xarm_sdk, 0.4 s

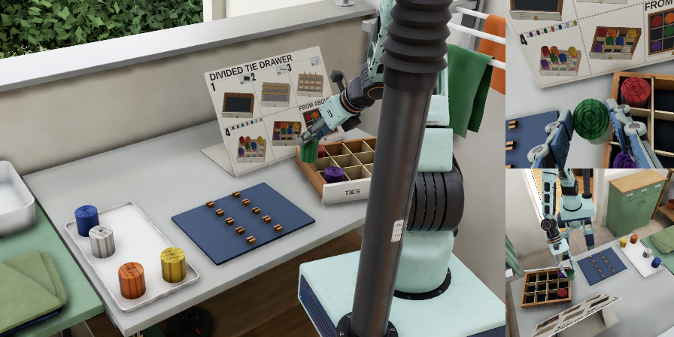R 593 -86 155, 61 22 -76, 34 -94 0, 45. Base. Camera -555 484 816, 81 -29 -51, -33 -94 1
arm.set_servo_cartesian([592.9, -85.9, 154.7, -179.7, -40.2, 19.6])
arm.set_gripper_position(278)
base.move(0.0, 0.0, 0.0)

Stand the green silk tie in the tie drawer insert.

arm.set_servo_cartesian([600.5, -185.2, 153.1, -179.9, -40.1, 13.2])
arm.set_gripper_position(259)
base.move(-0.2, -0.1, 0.0)
